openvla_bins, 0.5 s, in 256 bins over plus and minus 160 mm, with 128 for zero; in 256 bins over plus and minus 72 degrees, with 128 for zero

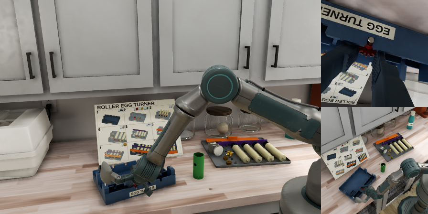R -129 323 1085, -34 44 83, -88 14 -44, 28. Base. Camera 648, -2 -96 -26

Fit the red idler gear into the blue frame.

128 129 128 128 128 128 121 128 128 128
